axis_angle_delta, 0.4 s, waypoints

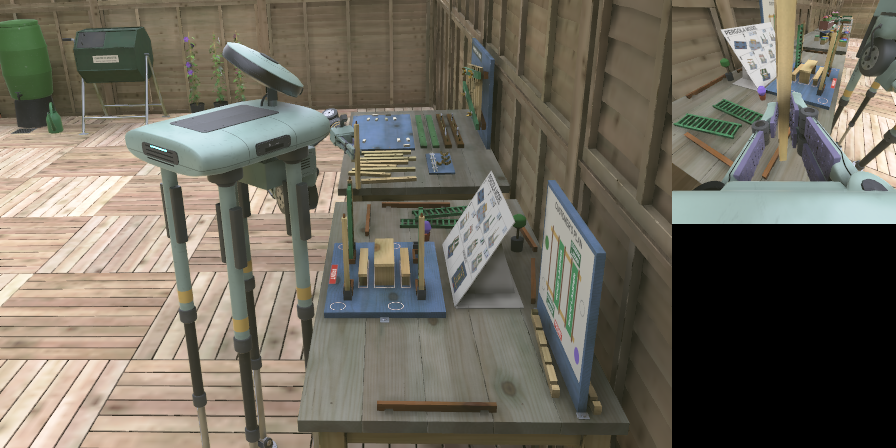R 631 118 233, -40 -88 -26, -91 42 0, 14. Base. Camera -1114 -1500 962, 65 65 -39, 69 -72 -4

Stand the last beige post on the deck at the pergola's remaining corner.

position: 0.0 0.0 0.0; rotation: 0.47 0.56 0.68 0.1; gripper: 0.0
base: -1.0 -1.3 -2.0
